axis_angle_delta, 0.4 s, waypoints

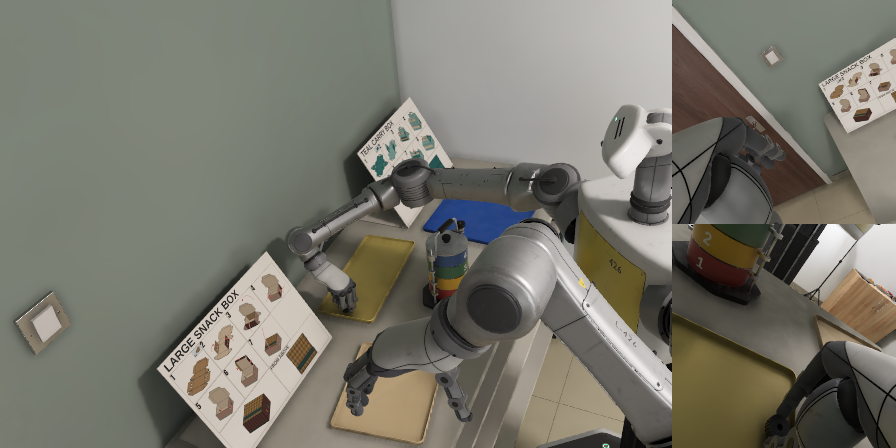R 595 -466 827, -1 0 -100, -64 77 0, 9, tips 15 32 134, 16 68 136, 7 47 75, -11 43 66. L 604 349 1392, 0 -1 -100, -87 50 0, 104, tips 9 10 133, 25 -112 135, 7 -113 135, -11 -113 131. Base. Camera 702 828 1995, -8 -82 -56, -97 20 -15

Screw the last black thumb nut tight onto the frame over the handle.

right position: -2.9 0.7 7.7; rotation: 0.05 -0.08 1.00 3.1; gripper: 0.0; thumb: 0.1 0.9 -0.2; index: 0.1 -0.9 -0.2; middle: 0.0 0.0 -0.5; ring: 0.0 0.1 -0.5
left position: -0.1 0.0 0.0; rotation: -0.92 -0.40 0.00 0.1
base: 0.0 0.0 0.0
